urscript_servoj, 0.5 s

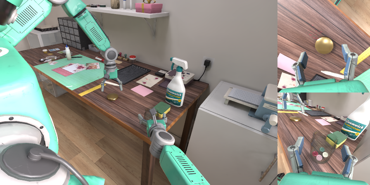R joints 51 48 98 114 -14 15 74, 520 -80 51, 60 77 -22, 79 -62 0, 101. L joints 132 2 9 101 -12 -32 69, 510 234 60, -2 -3 -100, -81 59 0, 94. Torso joints 228. Base. Camera 68 -460 540, 59 62 -52, 73 -68 3
servoj([0.8954, 0.8381, 1.7176, 1.9941, -0.2393, 0.2671, 1.2939]) # right
rq_move(33) # right
servoj([2.2994, 0.0309, 0.1600, 1.7645, -0.2085, -0.5626, 1.2020]) # left
rq_move(49) # left
set_torso([0.228])
set_base([0.000, 0.000, 0.0000])

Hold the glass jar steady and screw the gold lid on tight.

servoj([0.6752, 0.7845, 1.9245, 1.9559, -0.4117, 0.2148, 1.3214]) # right
servoj([2.2418, -0.0140, 0.1349, 1.7582, -0.2026, -0.4892, 1.2307]) # left
set_base([0.000, 0.000, 0.0002])
